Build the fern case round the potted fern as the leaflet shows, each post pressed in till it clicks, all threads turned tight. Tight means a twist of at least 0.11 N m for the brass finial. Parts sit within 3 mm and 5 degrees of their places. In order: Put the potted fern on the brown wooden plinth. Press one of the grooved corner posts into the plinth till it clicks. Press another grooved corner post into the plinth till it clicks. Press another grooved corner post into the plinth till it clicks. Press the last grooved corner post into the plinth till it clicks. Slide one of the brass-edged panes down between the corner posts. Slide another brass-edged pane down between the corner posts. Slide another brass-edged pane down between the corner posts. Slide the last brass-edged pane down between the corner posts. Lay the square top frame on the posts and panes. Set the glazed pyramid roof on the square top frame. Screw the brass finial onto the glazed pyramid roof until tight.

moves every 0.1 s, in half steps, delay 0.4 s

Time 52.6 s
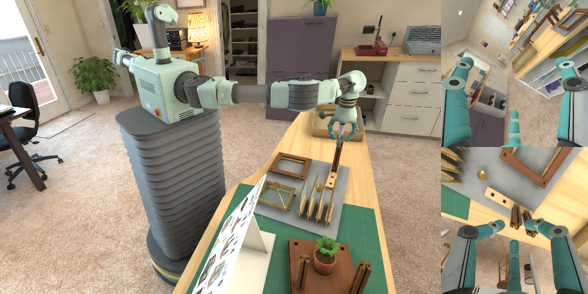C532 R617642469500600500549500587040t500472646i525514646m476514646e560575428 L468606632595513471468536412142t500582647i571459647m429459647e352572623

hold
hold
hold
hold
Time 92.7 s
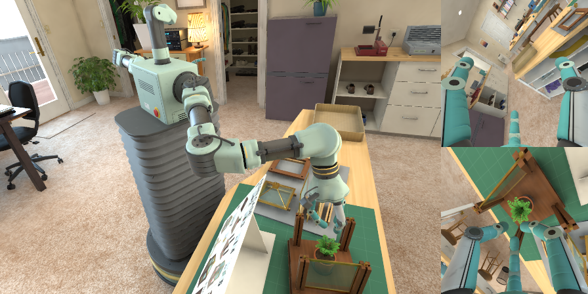C532 R568640362519595476486527595024t500480646i517510646m483510646e487590377 L469607632595513471468536412142t500582647i571459647m429459647e352574623

R522504579504462519500
R523504575510462525500
R521502574513462528500
R521502574515462529500e570484514
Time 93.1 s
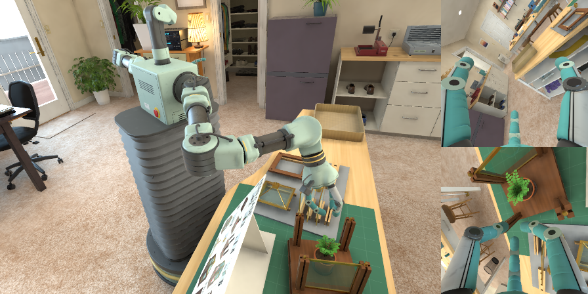C532 R571641376531590470467540586024t500480646i517510646m483510646e485589376 L468607633595513471468536412142t500582647i571459647m429459647e352574623

R520502576515462527500e571486516
R520502576515462527500e572488519
R520504576514462526500e574492524
R520508576514462526500
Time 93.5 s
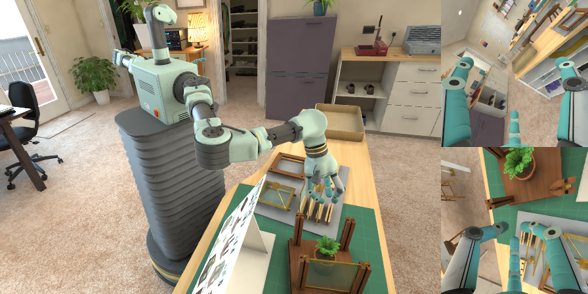C532 R575642389525595479445532577024t500480646i517510646m483510646e494585377 L469607633595513471468536412142t500582647i571459647m429459647e352574623

R522512572514462525500
R519518563512470519500
R515518551508478514500
R507512533
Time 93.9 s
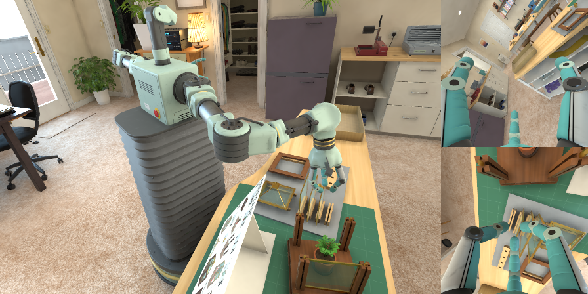C532 R578643401513599491426515565024t500480646i517510646m483510646e506583380 L469607633595513471468536412142t500582647i571459647m429459647e352574623

R503506516503494503500
hold
R498498499
hold
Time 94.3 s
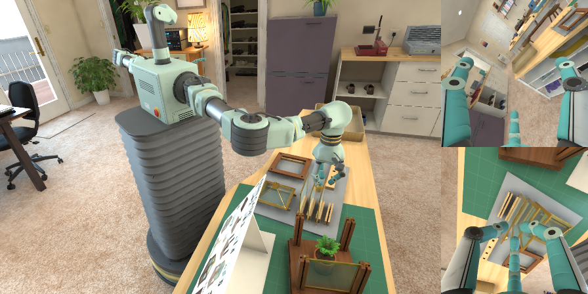C532 R582646413501600499414502551024t500480646i517510646m483510646e517582385 L469607633595513471468536412142t500582647i571459647m429459647e352574623

hold
R498508499
R501524498
R501540498498502499500
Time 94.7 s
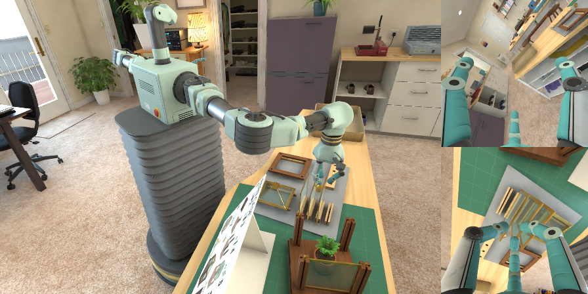C532 R582647415500600500412500548024t500480646i517510646m483510646e518582386 L468607632595513471468536412142t500582647i571459647m429459647e352574623

R501548498
R499546497
R499538497
R498524499
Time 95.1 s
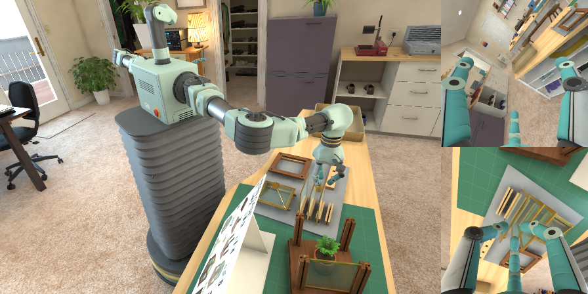C532 R582649415500600500412500548024t500480646i517510646m483510646e518582386 L469607633595513471468536412142t500582647i571459647m429459647e352574623

hold
hold
hold
R498498499
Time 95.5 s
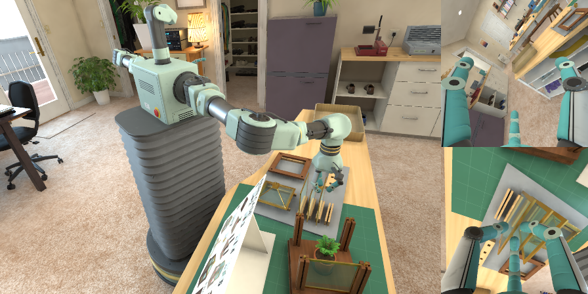C532 R582657414500600499413500549024t500480646i517510646m483510646e520582386 L469607633595513471468536412142t500582647i571459647m429459647e352574623

Rt500505500i496498500m503498500
hold
Rt500505500i496498500
Rt500505500i496497500m503498500
Rt500505500i496497500m503498500
Rt500505500i496497500m503498500
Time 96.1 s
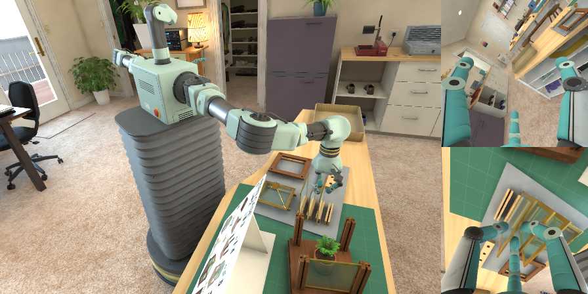C532 R582658414500600500413500549023t500480646i517510646m483510646e520583386 L469607633595513471468536412142t500582647i571459647m429459647e352574623

Rt500505500i496497500m504498500
Rt500501500i498499500
Rt500499500i500500499m504498501
Ri500500499m504497500
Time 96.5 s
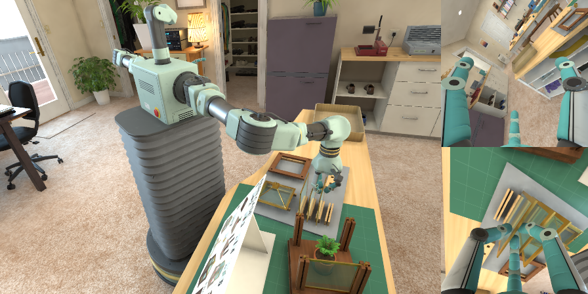C532 R582658414500600500413500549012t500487647i512507647m487507646e520583386 L469607633595513471468536412142t500582647i571459647m429459647e352574623

Rm505497500
Rm506496499
Rt500505498i495497498m505497497
Rt500510495i489494494m510494492
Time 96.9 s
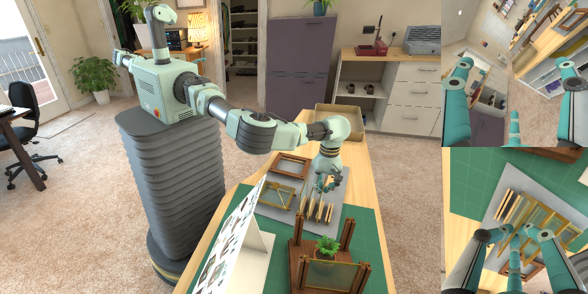C532 R582658414500600499413500549007t500489647i510506647m490506647e520583386 L469607633595513471468536412142t500582647i571459647m429459647e352574623

Rt500515492i484491490m515491488
Rt500513493
hold
hold
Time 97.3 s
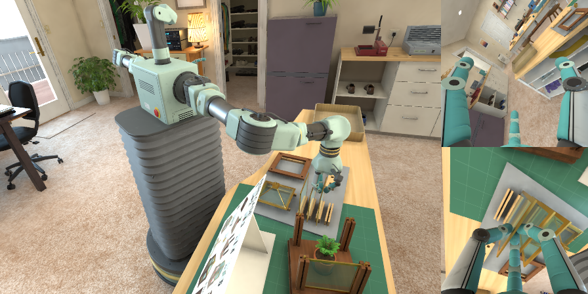C532 R582658414500600500413500549004t500488647i509506646m494504647e520583386 L469607633595513471468536412142t500582647i571459647m429459647e352574623

R498482499
R498462499
R498430499e488496493
R497402501e489494494
R497378501
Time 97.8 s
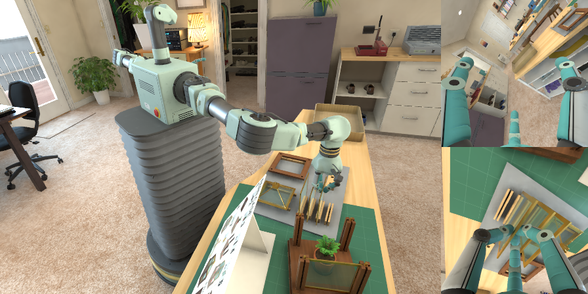C532 R582658414500600499413500549000t500490646i506505645m495504646e520583386 L469607633595513471468536412142t500582647i571459647m429459647e352574623

R496366499
R495362490500498500500
R496366477500496500500
R496382447503492499500
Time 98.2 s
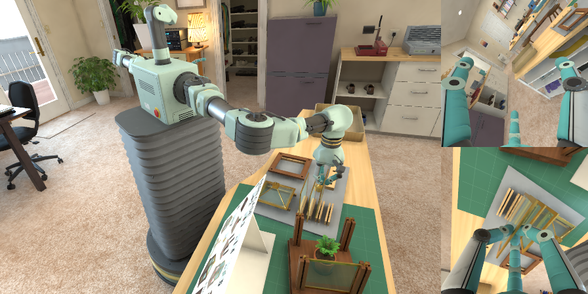C532 R582647414500600500413501549000t500490646i506505645m495504646e518582386 L469607632595513471468536412142t500582647i571459647m429459647e352574623

R495402417503486499500e483472494
R495426389503482497500
R496444375501480496500
R495462366501478496500
